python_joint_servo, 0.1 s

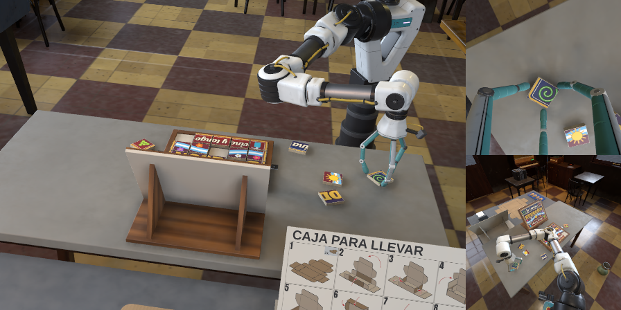R joints 64 63 -54 109 -101 102 -56, 472 -288 18, 0 0 -100, 11 -99 0, 69, tips 0 -40 199, 36 20 199, -36 21 199. Torso joints 284. Base. Camera 1506 -1296 936, -75 37 -54, 41 91 6
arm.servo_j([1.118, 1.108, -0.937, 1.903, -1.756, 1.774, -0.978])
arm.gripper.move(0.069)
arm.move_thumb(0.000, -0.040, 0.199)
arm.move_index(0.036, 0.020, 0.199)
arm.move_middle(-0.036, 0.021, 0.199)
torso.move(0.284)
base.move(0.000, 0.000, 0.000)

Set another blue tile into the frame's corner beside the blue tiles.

arm.servo_j([1.103, 1.110, -0.943, 1.901, -1.767, 1.755, -0.981])
arm.gripper.move(0.051)
arm.move_thumb(0.000, -0.032, 0.199)
arm.move_index(0.028, 0.016, 0.199)
arm.move_middle(-0.028, 0.016, 0.199)
